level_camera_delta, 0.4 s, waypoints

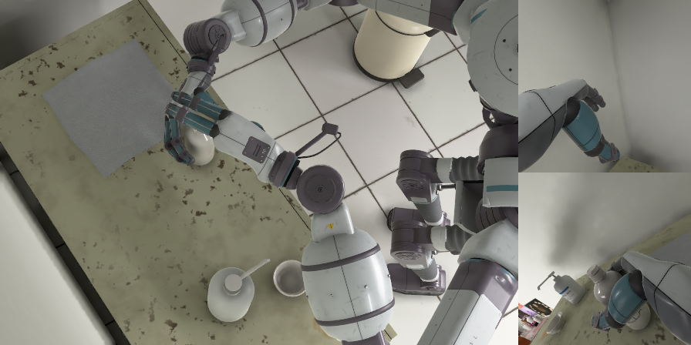R 13 1478 605, 47 32 -82, -87 0 -49, 73, tips 22 10 153, 30 103 155, 6 103 155. L -1 1172 546, -62 54 58, 67 74 2, 95, tips 22 0 153, 30 -116 155, 6 -116 154. Camera 1565, 8 93 35, 100 -9 0

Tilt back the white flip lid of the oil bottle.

R500500500499501500487t500506500i500492500m500492500 L500500500500500500499t500500500i500500500m500500500
